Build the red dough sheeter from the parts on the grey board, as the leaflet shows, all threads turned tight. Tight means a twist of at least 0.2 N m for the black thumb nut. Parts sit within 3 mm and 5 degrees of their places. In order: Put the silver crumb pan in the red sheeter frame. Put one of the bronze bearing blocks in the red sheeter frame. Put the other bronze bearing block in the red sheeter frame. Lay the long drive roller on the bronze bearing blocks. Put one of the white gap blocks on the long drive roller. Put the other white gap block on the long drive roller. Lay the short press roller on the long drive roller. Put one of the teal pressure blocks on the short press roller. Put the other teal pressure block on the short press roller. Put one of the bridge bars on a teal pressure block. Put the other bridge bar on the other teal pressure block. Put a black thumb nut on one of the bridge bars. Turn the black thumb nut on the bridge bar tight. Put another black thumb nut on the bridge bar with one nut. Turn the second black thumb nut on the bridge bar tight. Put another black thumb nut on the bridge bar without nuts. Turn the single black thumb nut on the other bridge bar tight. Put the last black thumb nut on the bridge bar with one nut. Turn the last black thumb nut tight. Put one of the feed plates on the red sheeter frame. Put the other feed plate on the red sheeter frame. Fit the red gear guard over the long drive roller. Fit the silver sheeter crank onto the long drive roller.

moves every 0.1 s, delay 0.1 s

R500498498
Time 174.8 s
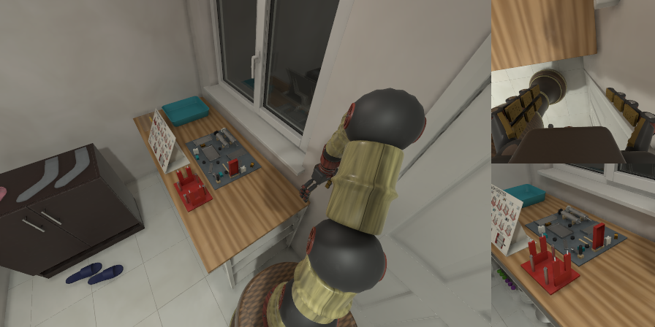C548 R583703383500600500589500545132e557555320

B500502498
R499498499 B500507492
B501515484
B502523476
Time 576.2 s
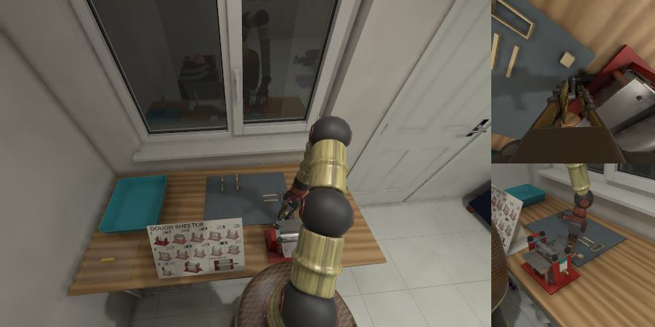C548 R554762382479596484566502425021e559595359

R495517496
R497512496
R498507497
R499502499
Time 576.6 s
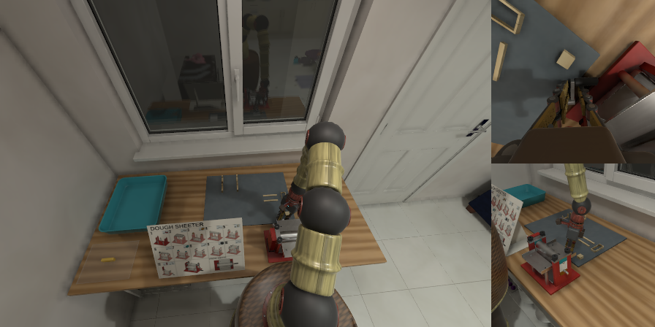C548 R552769381480597484566501425021e559602363

hold
hold
hold
hold
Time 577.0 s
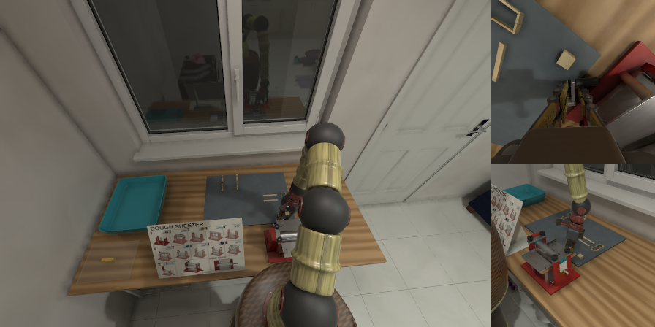C548 R552770381480597484566502425021e559603363

R500499499500500500479
hold
hold
hold
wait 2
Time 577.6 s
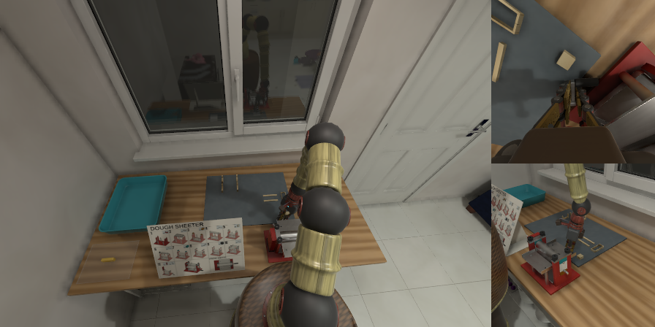C548 R552770381480597484566502425008e559603363

hold
hold
hold
hold
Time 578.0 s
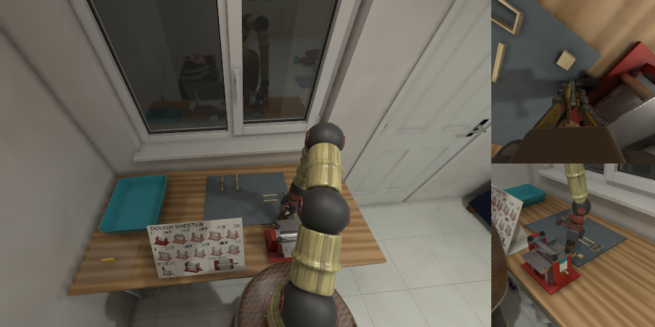C548 R552770381480597484566502425007e559603363

R501492500
R503480501
R505468503
R504460504
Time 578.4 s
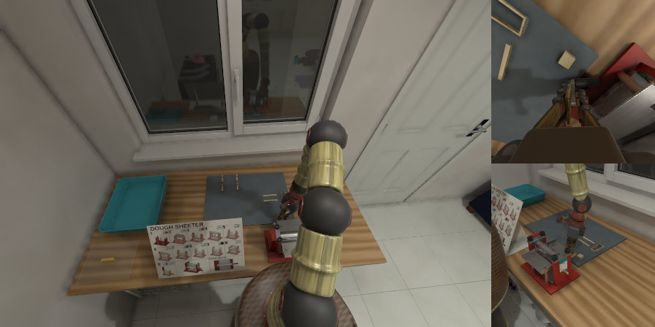C548 R553763382480597485566502425007e559597360

R504461511
R504468524
R504474537499500501500
R503474547498500501500
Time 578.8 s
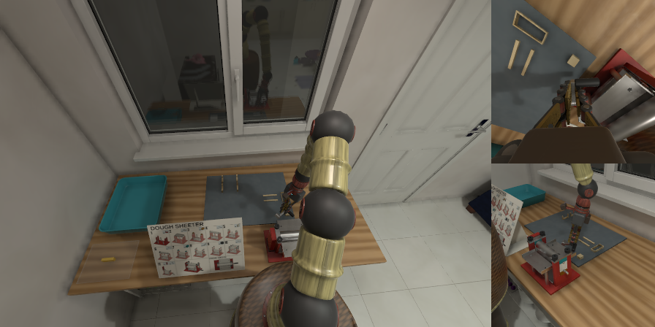C548 R555750390480597484566502425007e558589358

R497475546498500501500
R485481535499501501500
R469490519499501502500
R453498505499500502500
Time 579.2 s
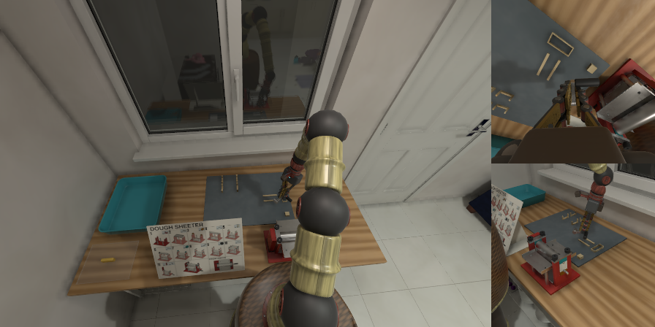C548 R551742406478596482565500424007e555590359

R444505495499500502500
R442510490498501502500
R449518489
R460529490499500502500
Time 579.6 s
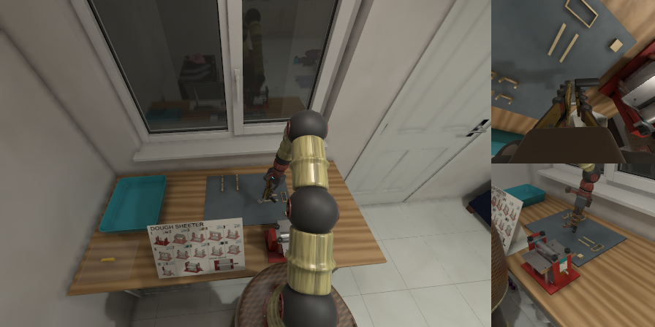C548 R529745405476595479565499424007e543592362

R475534493
R489531496500501502500
R497522497
R500512498
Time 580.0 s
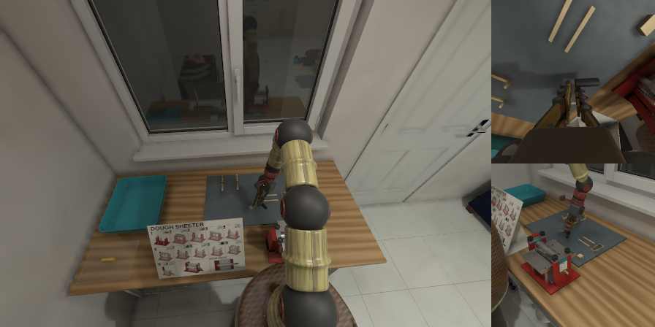C548 R520759403474594478565500424007e537602366

R500505498
hold
hold
hold
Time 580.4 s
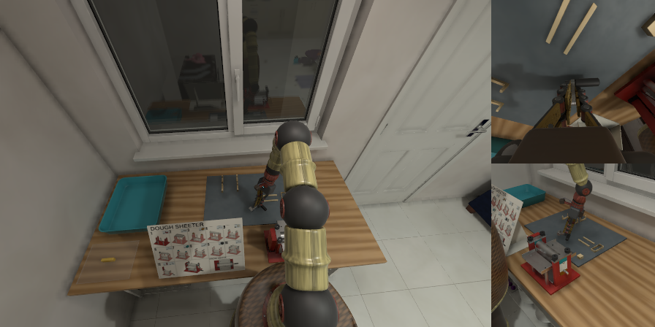C548 R520762403474594478564500424007e537605368

hold
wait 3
R500499499
R500502498
R500504498
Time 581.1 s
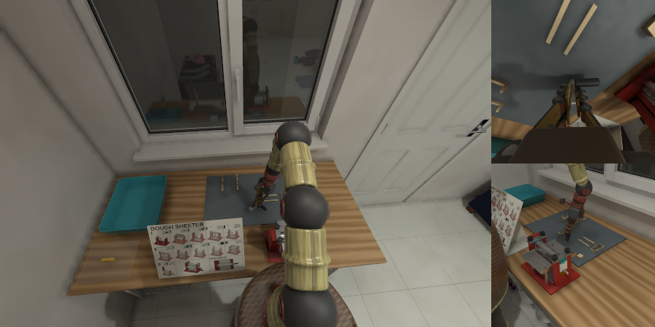C548 R520762403474594478564500424007e537605368

R499504498
R499503498
R500503498
R500503498
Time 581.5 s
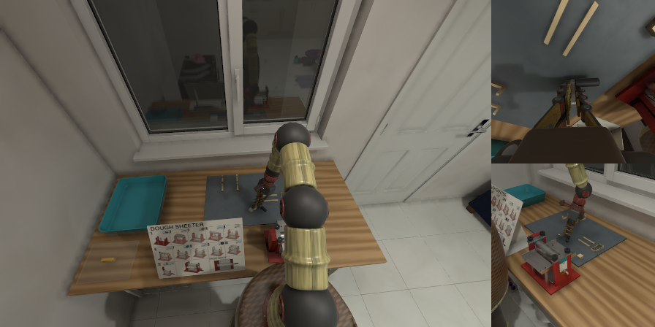C548 R520765403474594478564500424007e537607368

R500504498
R500504498
R500504498
R500504498500499499500
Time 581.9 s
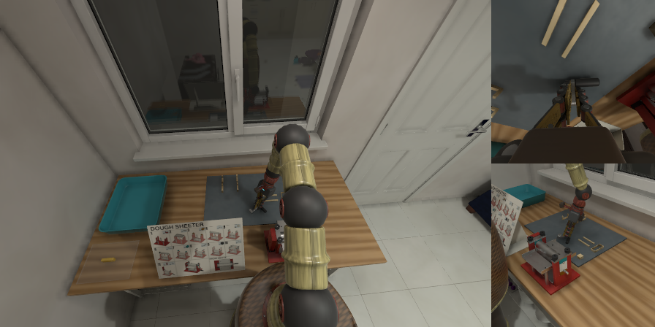C548 R520767403474594478564500424007e537609369

R499504497
R499503497
R500501498
R500498498
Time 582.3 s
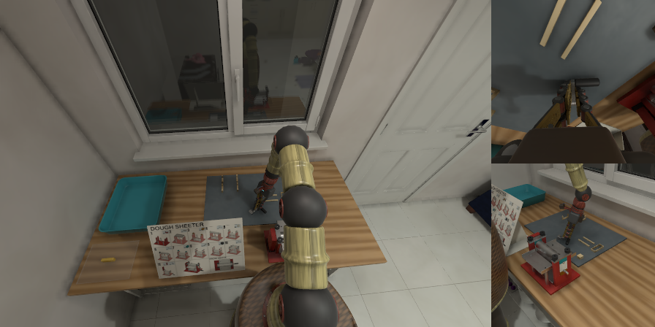C548 R520769402474594477565500424007e537611370

hold
hold
hold
hold
hold
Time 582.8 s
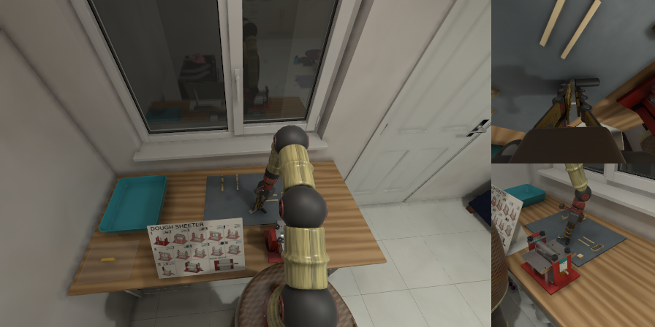C548 R520769402475594478565499424007e536610369

R500498499500500500520
hold
hold
hold
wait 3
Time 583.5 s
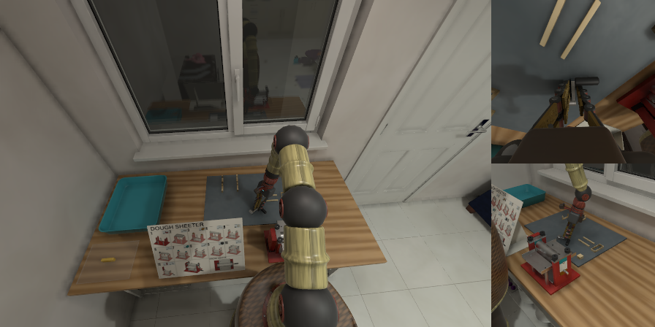C548 R520769402475594478565499424019e536610369

hold
R500491499
R501478500
R502467501
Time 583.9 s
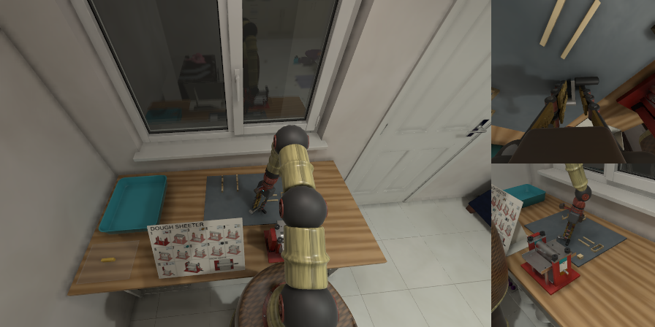C548 R520768402475594478565499424027e537609369

R502464501
R502471501
R501482500
R500491500
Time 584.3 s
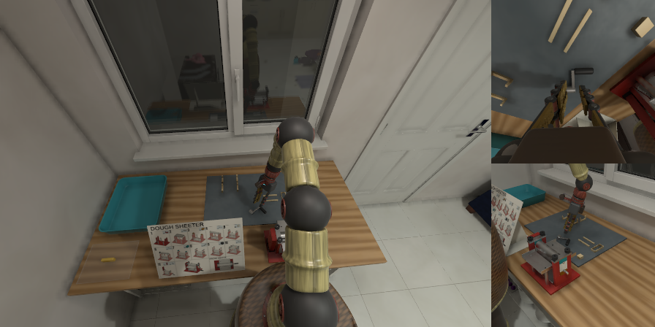C548 R521755404475594478565500424027e537599365

R500496500
hold
R500498498
hold
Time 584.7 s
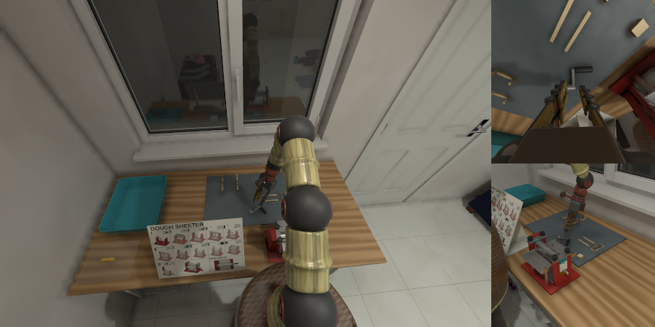C548 R521753403475594478565499424027e537598364

hold
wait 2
R500489499500503500504
R500480499500506499500
R501482498501514497500
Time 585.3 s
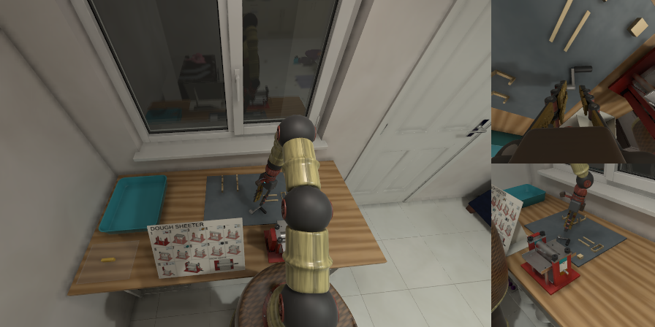C548 R521752403474594478564499423027e537597364

R501492497502522495500
R502500498502530494500
R502503499502535493500
R503504497501537492500
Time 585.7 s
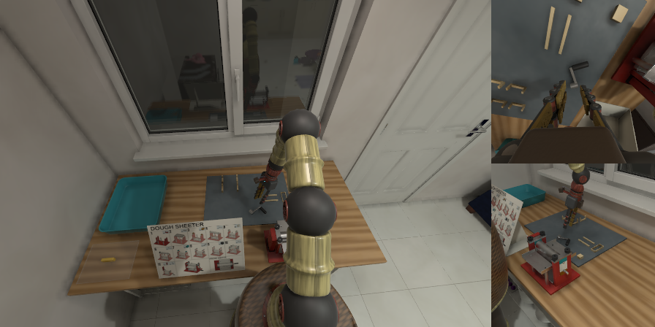C548 R522748404475596488537498407031e537590360

R503503498501538491500
R503503497500538491500
R502503497499537492500
R502503497498536492500
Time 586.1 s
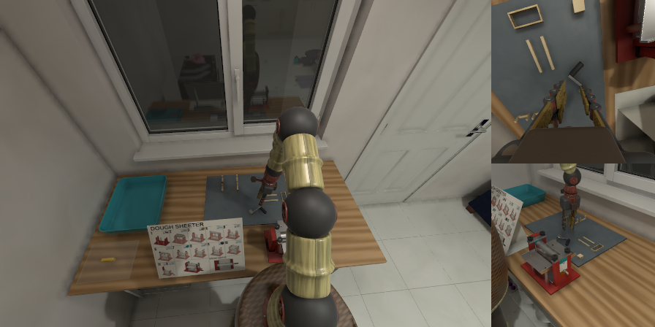C548 R523750403485599500482497402031e534587358

R503503497497534493500
R503504497497531493500
R503505497497528494500
R501510497498520496500
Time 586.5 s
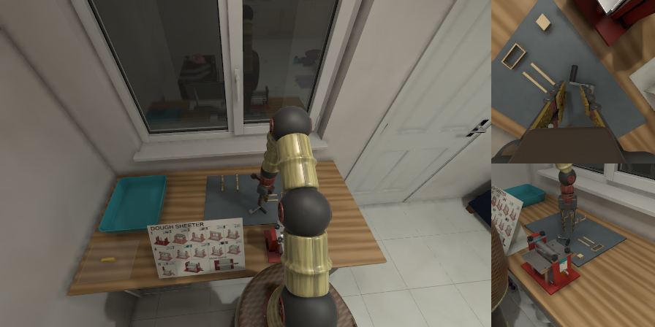C548 R525752402496600501436498423031e530587359

R500516498499511497500
R500515498
R500509499501501500500
R500503499
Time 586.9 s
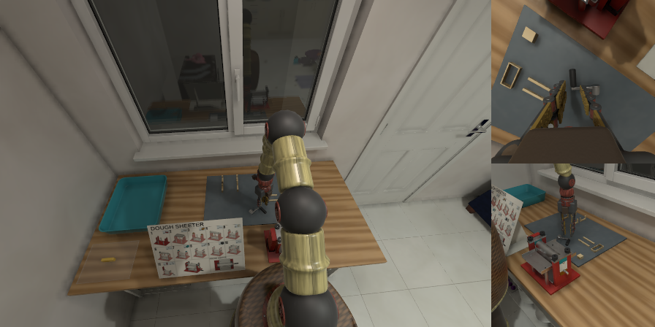C548 R525758402500600499422500437031e528592362

hold
hold
R500508497
R501518497500499500500
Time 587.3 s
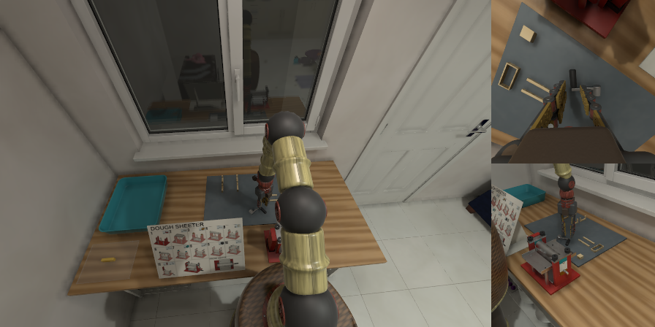C548 R525759402500600500422500437031e528593363

R501522497
R500518499
R500512498
R499506498
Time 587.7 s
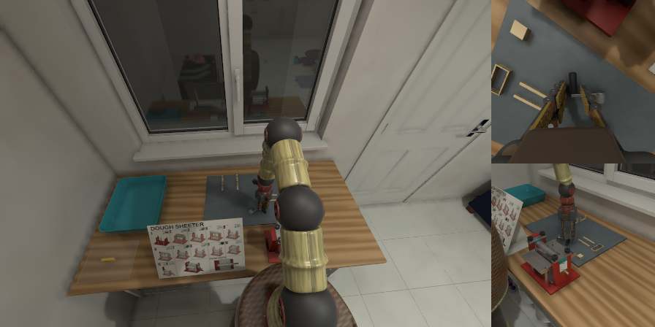C548 R526768401500600499423499437031e528601366

hold
hold
R500498500
hold
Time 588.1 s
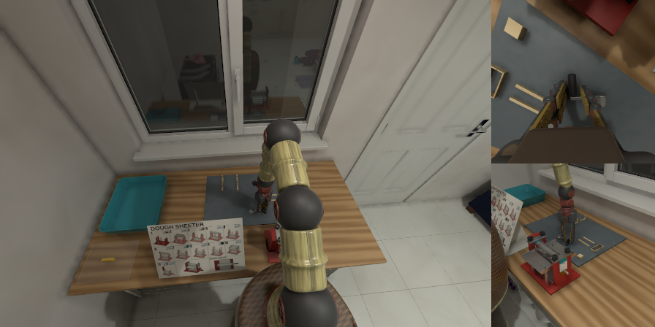C548 R526770401500600500423500437031e528602366

hold
hold
R500498498500500500469
hold
hold
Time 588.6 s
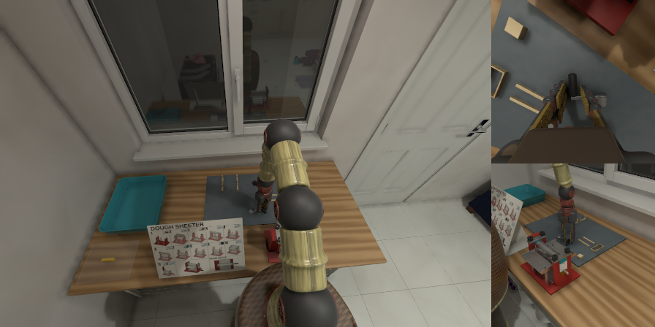C548 R526770401500600500423500437031e528602366

hold
hold
hold
hold
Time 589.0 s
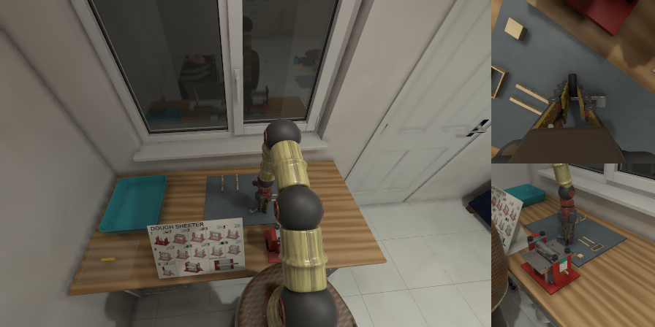C548 R526770401500600500423499437017e528602366

hold
hold
hold
R500492499
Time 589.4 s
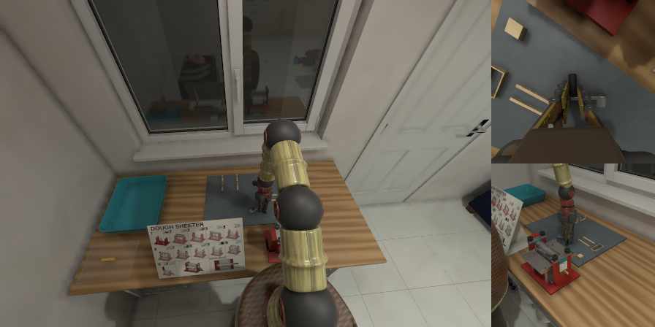C548 R526770401500600500423500437017e528602366

R501479499
R509466496500497500500
R522458490500492500500
R534456485500488500500
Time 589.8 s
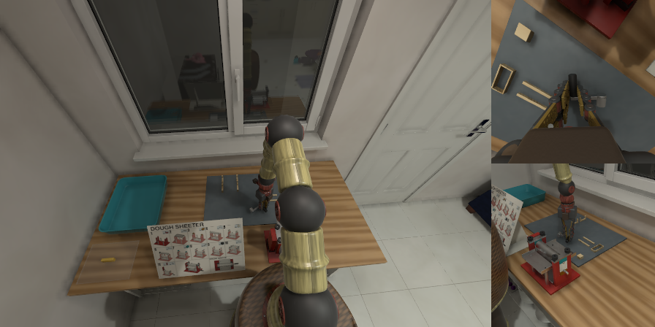C548 R528763400500600500424500435017e530595363

R541457483500486499500
R544458482500485499500
R545459482500485499500
R546460482500485499500
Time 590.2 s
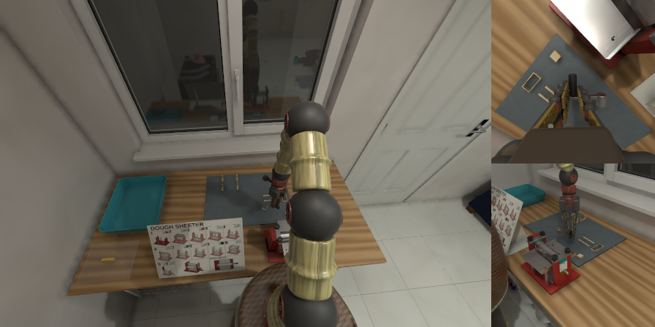C548 R543745394500600501438501422017e541579353

R547462481499484499500
R549465480500483499500
R551468479500483499500
R553472478500482499500
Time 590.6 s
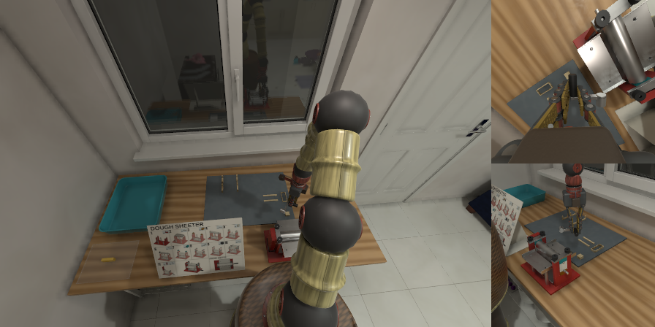C548 R563729387500600502458502409017e553566340

R555475478500481499500
R556480477500481499500
R557485477500481498500
R552497479499483498500
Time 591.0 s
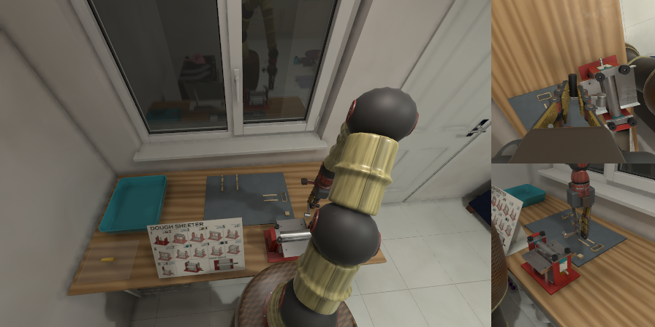C548 R589718376499600504487503401017e567558326

R544512483500485499500
R531532487500489499500
R518549492500494499500
R507558495500497499500
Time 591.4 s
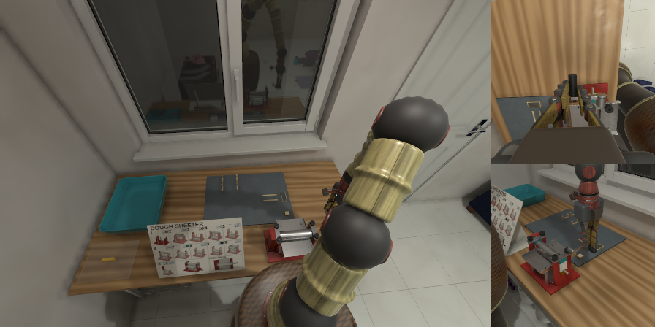C548 R604724371499600504506504400017e576563328

R501558498
R497549498
R492534497
R490518497
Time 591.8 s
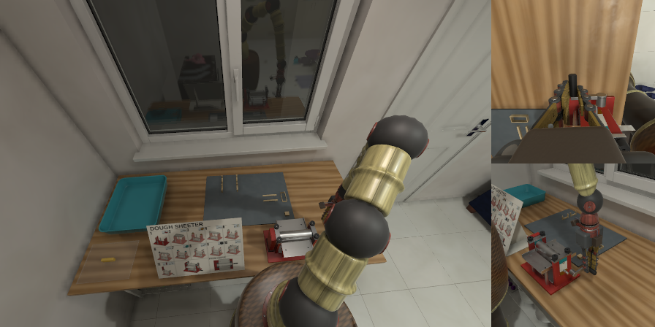C548 R606748369499600503508503400017e585581337

R491507498
R494501499
R497499499
hold
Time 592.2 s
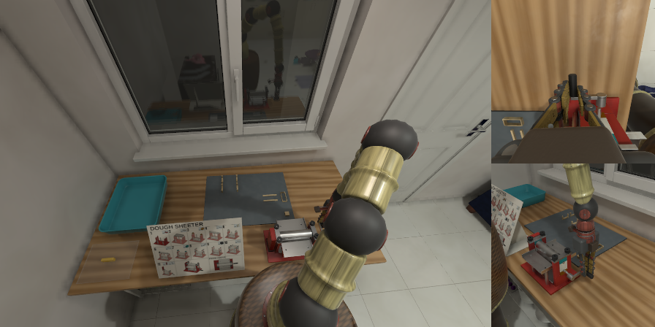C548 R603753369500600504508504400017e585585341

R500498499
hold
hold
hold
hold
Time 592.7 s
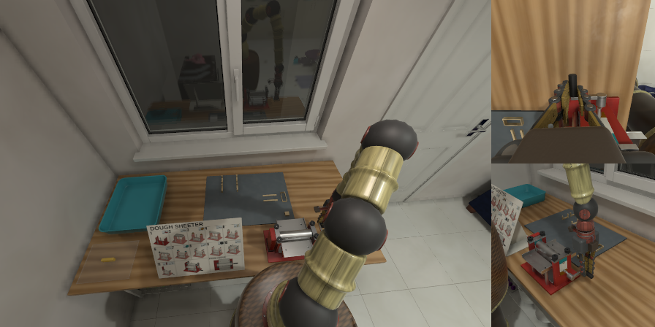C548 R603753369499600504508504400017e585585341

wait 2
R499498499
R497498500499500500500
R495497501
R494497501
R494497500500499500500
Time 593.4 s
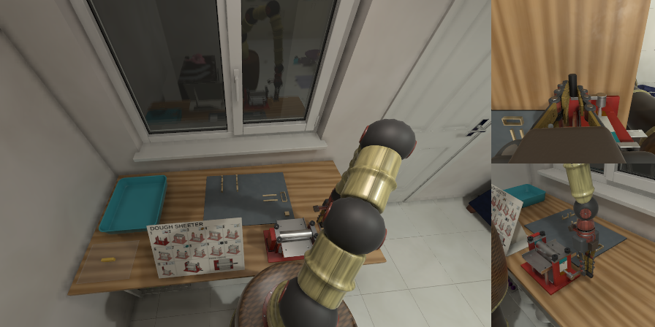C548 R601753370499600503508503400017e584585341

R494498498
R494498498500500500500
R493499498
R491499497500501502500
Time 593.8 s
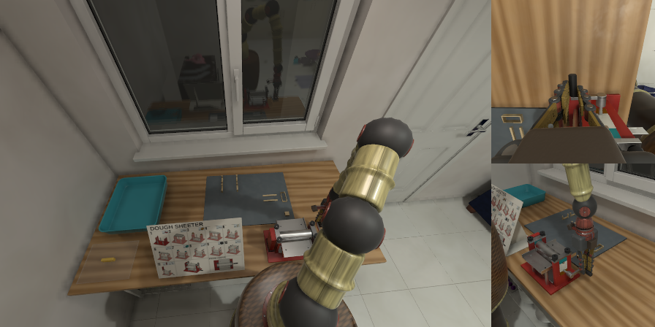C548 R600753370500600503510503401017e582584342

R490500496
R500498498500501500500
hold
hold
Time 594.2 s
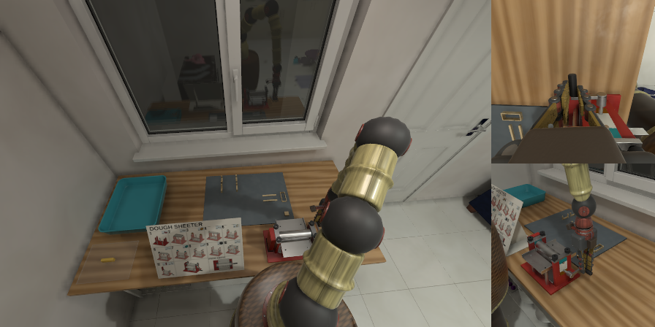C548 R598753370500600503512503401017e581584342

hold
hold
hold
R499499498499502500500
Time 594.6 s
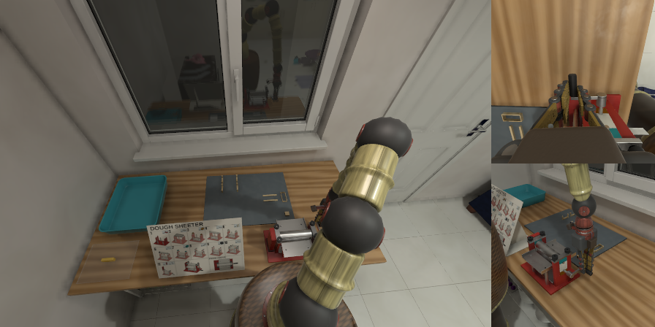C548 R599753370500600503511503401017e582584342

R499500497499503501500
R499499497
R499498496500502501500
R498498496
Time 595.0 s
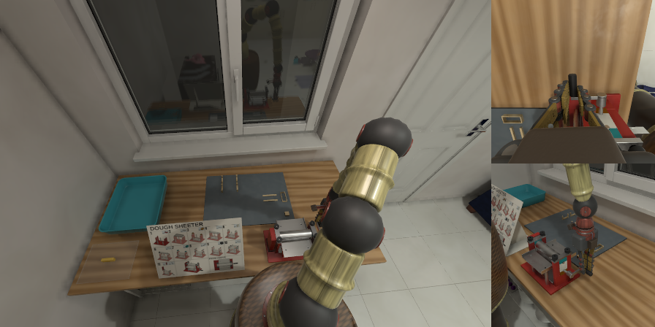C548 R599753370500600502509502400017e582584342

R498498496
R498499496
R498500497
hold
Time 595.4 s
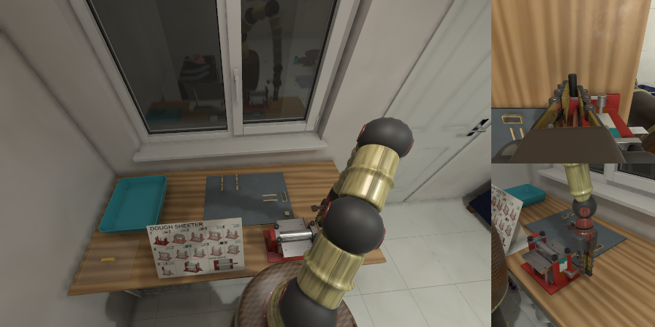C548 R600753370500600503509503400017e583584342

R497500499
hold
R497498499
hold
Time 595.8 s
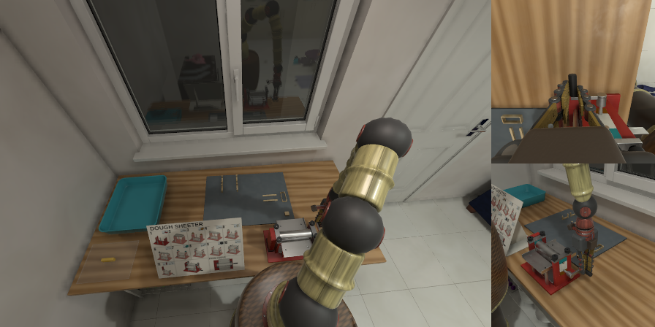C548 R599753370500600502509502400017e582584342

R498498497
hold
hold
hold
